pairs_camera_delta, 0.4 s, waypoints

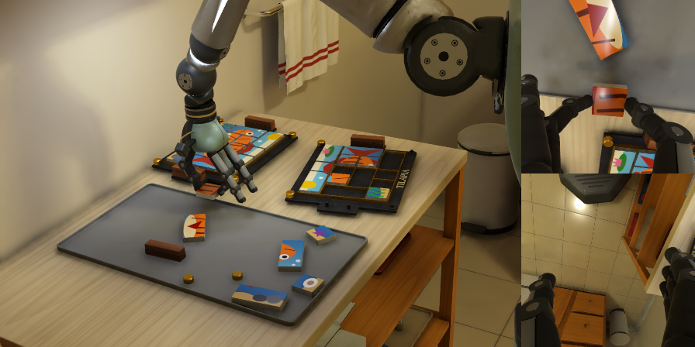R 523 -133 1480, 6 89 45, -97 -6 25, 126, tips 0 -75 145, 23 74 147, 0 74 147, -23 74 147. L -102 25 1588, 8 90 43, -87 -15 47, 36, tips 0 28 145, 23 -87 142, 0 -25 146, -23 -87 141. Base. Camera 1632, -6 -89 -45

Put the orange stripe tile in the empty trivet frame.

R: position x=+0 y=+0 z=+0 rotation rx=+0.1 ry=+0.0 rz=+0.0 | L: position x=+44 y=-14 z=+12 rotation rx=+2.0 ry=+24.2 rz=+12.0 grip=-15 thumb thumb_x=+0 thumb_y=-9 thumb_z=-2 index index_x=+0 index_y=-2 index_z=-1 middle middle_x=+0 middle_y=+13 middle_z=-3 ring ring_x=+0 ring_y=+5 ring_z=+2 | base forward=+0 left=+0 turn_left=+0.0
